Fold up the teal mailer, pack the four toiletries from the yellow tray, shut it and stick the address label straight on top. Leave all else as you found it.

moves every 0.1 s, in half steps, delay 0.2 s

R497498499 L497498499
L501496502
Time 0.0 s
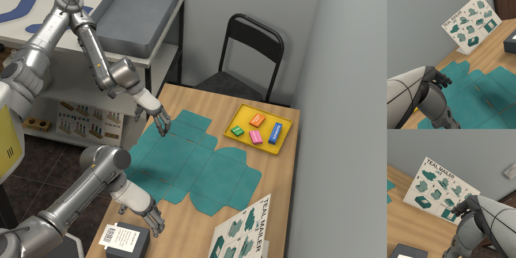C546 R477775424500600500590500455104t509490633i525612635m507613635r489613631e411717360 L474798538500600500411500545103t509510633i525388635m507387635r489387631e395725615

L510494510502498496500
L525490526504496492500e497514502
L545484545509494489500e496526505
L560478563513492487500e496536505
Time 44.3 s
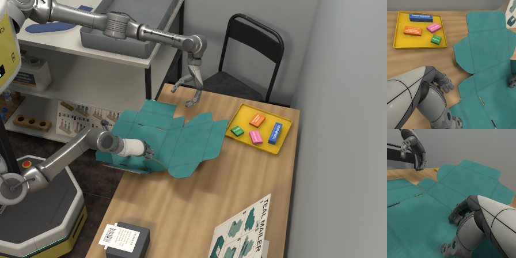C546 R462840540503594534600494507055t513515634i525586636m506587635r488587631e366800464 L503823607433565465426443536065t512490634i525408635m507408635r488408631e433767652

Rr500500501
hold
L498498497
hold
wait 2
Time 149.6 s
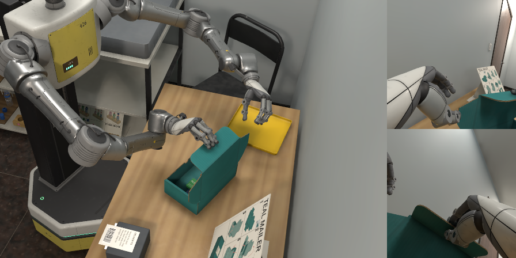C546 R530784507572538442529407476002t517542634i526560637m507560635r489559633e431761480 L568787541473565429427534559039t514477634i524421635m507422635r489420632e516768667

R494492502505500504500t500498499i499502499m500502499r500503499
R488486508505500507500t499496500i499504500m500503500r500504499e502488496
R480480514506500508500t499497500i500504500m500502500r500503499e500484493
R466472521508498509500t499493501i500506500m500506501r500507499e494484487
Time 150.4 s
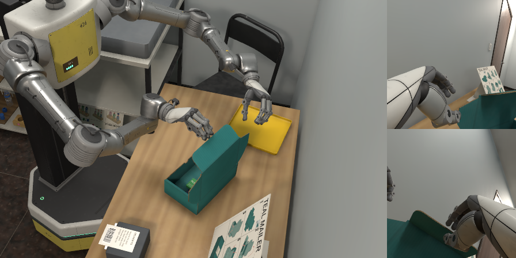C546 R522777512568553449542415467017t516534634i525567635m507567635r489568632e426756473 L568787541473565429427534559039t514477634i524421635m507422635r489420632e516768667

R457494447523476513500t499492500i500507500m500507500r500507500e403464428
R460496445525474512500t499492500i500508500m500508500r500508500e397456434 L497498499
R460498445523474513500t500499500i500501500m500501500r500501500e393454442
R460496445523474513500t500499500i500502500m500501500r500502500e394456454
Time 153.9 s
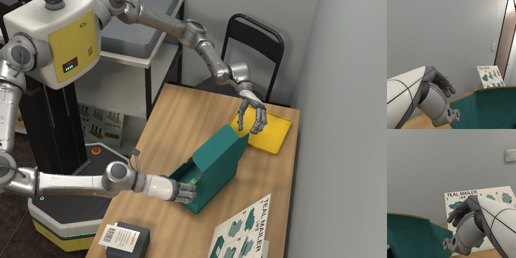C546 R510795467564565541572466440034t515526634i525576635m507576635r489575632e373764452 L563795532477563426422534553033t515474634i524424635m507424635r489424632e510783659

R515514512t500501500i500499500m500499500 L490514482t500497500i500504500
R507508507t500507498i499496499m500498499 L495510489t500494499
R502502503t500499500i500499500m500499500 Lt500501500i500501500
R498498501t500499500m500500501 Lt500499500i500501500
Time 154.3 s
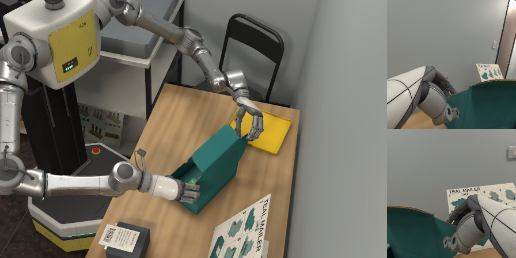C546 R513798469564565540572466439027t515529634i525572635m507572635r489571632e376767454 L561798528477563426422534553025t515470634i525429635m507429635r489428632e509786655

Rt500506499i500497499m500498500r500496500 L497496502t500492498i499505499m500503499r499505500
Rt500499501i500499500m500499500r500498500 Lt500501500i500501500m500501500r499502500
Rt500502501i500497501m500496500r500495500 Lt500499501i500503501m500504501r500505500
Rt500501501i500498501m500495500r500494500 Lt500500502i500502501m500504501r500506500
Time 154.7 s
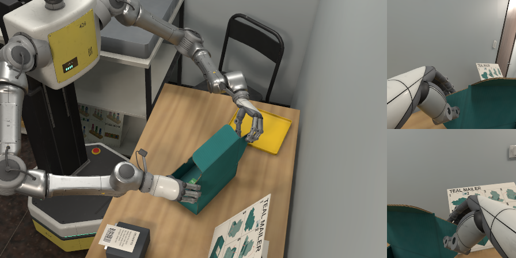C546 R514799469564565540572466439024t515531633i525570635m507571635r489570632e376767454 L561798528477563426422534553021t516467633i525431635m507430635r489429632e509786655

Rt501504500i500496500m500495500 Lt500498501i500505500m500505500
Rt501505500i500494500m500495500r500494500 Lt501495500i500506499m500506499r500506499
Rt501504500m500495500r500494500 Lt501494500i500506500m500506500r500506499
Rt501504500i500494500m500495500r500494500 Li500501500m500505500r500506500
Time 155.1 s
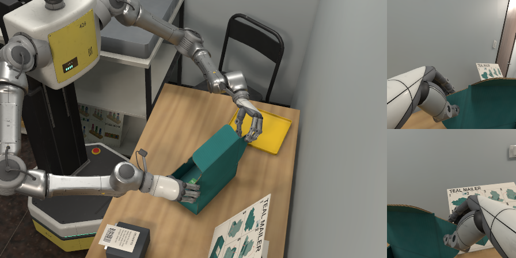C546 R514799469564565540572466439015t516534634i525566636m507565635r489563632e376767454 L561799528477563426422534553014t516466635i525435636m507435635r488437632e509786655

Rt501504500i500493499m500495500r500495499 Lt501495500i500499500m500505500
Rt501504500i500493499m500495500 Lt501495500m500505500r500503500
Rt501504501i500499500m500495500 Lt501495500
Rt500505499i499496499m500499499r500498500 Lt500496498i500503499m500501499r500502500
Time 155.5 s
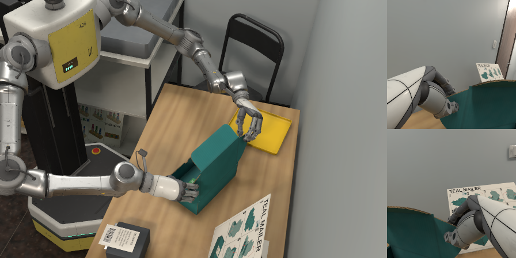C546 R514799469564565540572466439004t517539634i525559636m507559636r489556631e376767454 L561798528477563426422534553003t517459635i525437635m507442635r488443632e509786655

Rt501515494i498491496m500497498r500497500 Lt501485494i499509497m499504497
Rt502524489i497484493m499495496 Lt503476489i498514495m499507495
Rt503525488i497483492m499493496 Lt503474488i498513495m499509496r500505498
Rt502525489i496482492m499493497r500496498 Lt502475489e516472506
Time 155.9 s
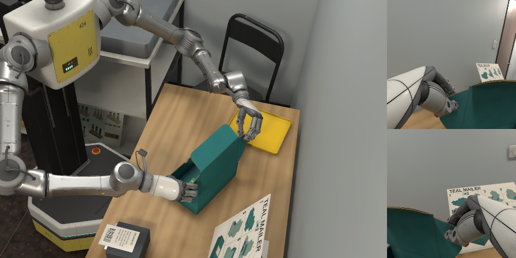C546 R514799469564565540572466439000t517542634i525558636m507556635r489554631e376767454 L561799528477563426422534553000t517456634i525440635m506443635r488445632e509786655

Rt502524489 Lt502475489i497513495e529448514
Rt502524489 Lt502475489e532440512
Rt502525489 Lt502475489e527446508
Rt502525489 Lt502475488e523454501
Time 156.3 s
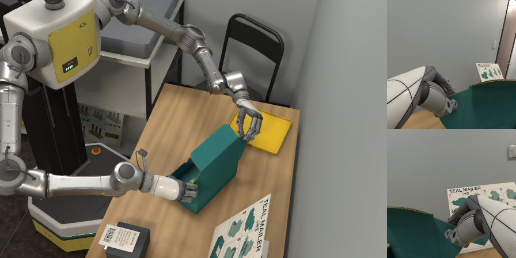C546 R514799469564565540572466439000t517543633i523558635m506555634r489552631e376767454 L561799528477563426422534553000t518456634i524440635m506444635r488446631e513778658

Rt502524489i499482492 Lt502475488i499513494e519462499
Rt501524489 Lt502476489m500508495e515468497
Rt501525489r500498499 Lt501476489e511476495
R490500510496500498500t501525489i493484493 L493500507498506497500t501475489m500508496
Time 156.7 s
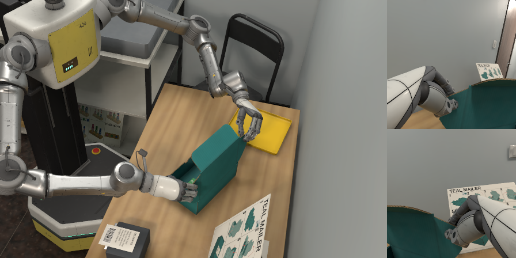C546 R514799469564565540572466439000t517543633i527557636m506555634r489552631e376767454 L561799528477563426422534553000t518456634i524441635m506444635r488446631e517770659

R474506522493500493500t502526488m500495497r500496498e480528509 L481504518499514491500t501475489
R464512532488500489500t502526489e466550518 L469510526497516485500t501475489
R460520534484502487500t501524489i498482492 L461518529493508478500t501476489
R460526534480502485500t501524490 L460526530489500476500t501476489
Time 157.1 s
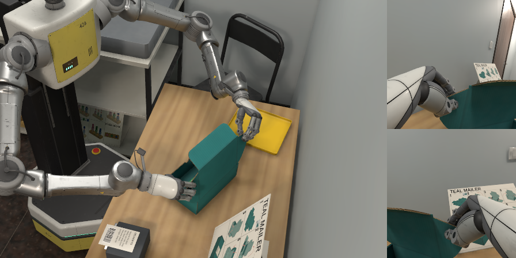C546 R511799472566565538571462441000t517543633i522558636m506555634r489552631e372772456 L559799530476564427427538557000t518456634i525440635m507444635r488446631e517768662

R464532532480504485500t501524490 L460532530487496477500t501476489
R467534530479504483500t500524490i503482492 L463536528487496477500t501476489
R469536526479504483500t500524489 L466538525488496475500t501476489i498511496
R474538525478504481500t500525489i501483493 L471540522488494475500t501475489
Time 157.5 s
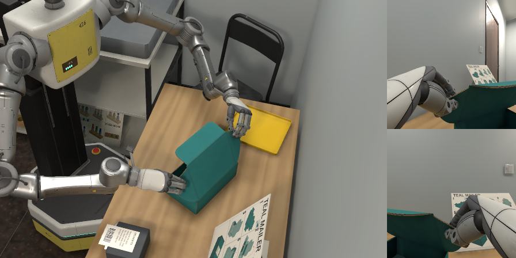C546 R503803479574561527564446446000t517543634i518556635m506555634r488553631e362791466 L551803537486561422436554554000t518456634i525441634m507443635r488446632e504788669

R478538525475506481500t500526489i495487494m500495498 L476540519485492474500t501475489i498509497r501505497
R482540524475506481500t500527488i494489495 L479542515485492474500t501474489r501506497
R485542520477506484500t500527488i494489495r501493497 L480544514486492476500t501474488i498507497m499509495r501510495e407580466
R487540513486508490500t500526488 L483538511489492483500t501475489e421562469
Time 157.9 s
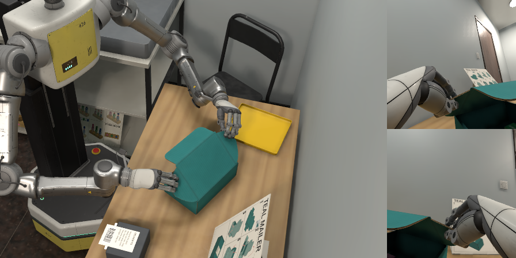C546 R498810483583554514554428455000t517541634i526555635m506556635r488556632e357816494 L546810541501554416446571545000t517457634i525443634m507442636r488442633e486807668

R499516503506508498500t500526489m500492497r501489495 L496516501498490504500t501475489m499511494r500513494e467526484
R511492495523508506500t500525489m500491496r500486493 L507494493504490524500t501475489i499506498m499512494r500515493e510494500
R514480488531510510500t499525489 L513480487508490533500t500476489
R511478488534512511500t500526488i498490495r500488494 L513478487508488536500t500476489
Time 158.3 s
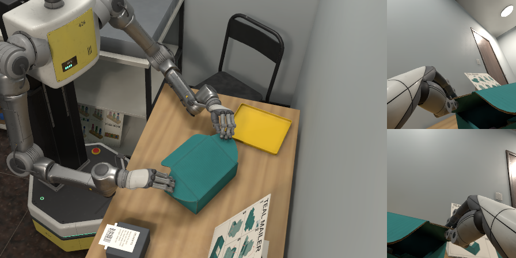C546 R496812484587549507547423456000t517542634i525554635m506558636r489560633e358821504 L544813542508549413449577539000t517456634i524444634m507441636r489438634e479813665

R509484492532516512500t500526489r500489495 L509482489505484535500t500476489r500513494
R508488497531520510500t499526489m499493497 L504486492504478534500t500475489
R507488500530522509500t499525489i497490496 L502488492504476531500t500475489i499505498e496508481
R508488502529524507500t499525489r500488494 L499488491503476529500t500475489
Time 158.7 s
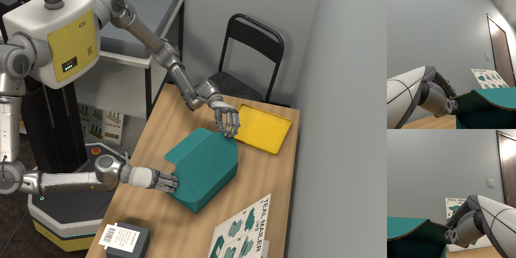C546 R499808482584554511547439436000t517542634i525554634m507557635r489559632e360808482 L547808540504553416430561536000t517457634i524444634m507441635r489439633e483810665

R509490503526524506500t499525489e538504503 L498490489503474529500t500475489
R512492507526526506500t499525489m500492496e542508512 L497492488502472528500t500476490
R512492511524528503500t499525489e551518528 L493494486500470524500t500476490r501513493
R514494517521530503500t499524489e555528542 L488494482499470523500t500476490
